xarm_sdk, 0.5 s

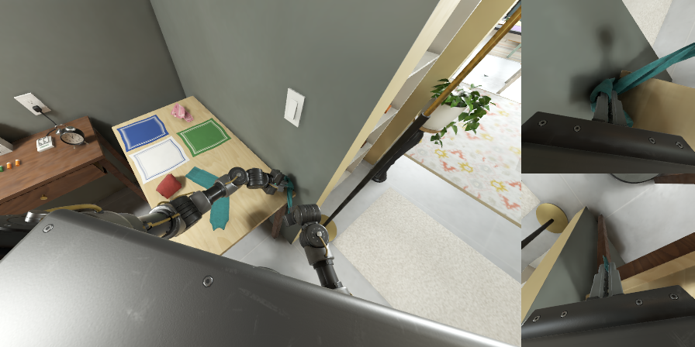R 437 -40 779, 25 19 -95, -58 81 1, 4. L 583 14 828, 45 -62 -64, -61 32 -73, 4. Base. Head 15 55. Camera 120 19 1558, 55 15 -82, 26 -97 0
right.set_servo_cartesian([437.3, -40.0, 779.0, 179.4, 18.3, -144.7])
right.set_gripper_position(31)
left.set_servo_cartesian([582.6, 13.8, 828.4, -131.3, -13.7, -132.6])
left.set_gripper_position(29)
base.move(0.0, 0.0, 0.0)
head.move(15.1, 55.0)

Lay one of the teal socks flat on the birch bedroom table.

right.set_servo_cartesian([422.3, 2.1, 794.9, 180.3, 35.1, -137.8])
right.set_gripper_position(0)
left.set_servo_cartesian([582.4, 13.9, 828.1, -131.3, -13.8, -132.5])
left.set_gripper_position(0)
base.move(0.1, 0.0, 0.0)
head.move(15.2, 55.1)
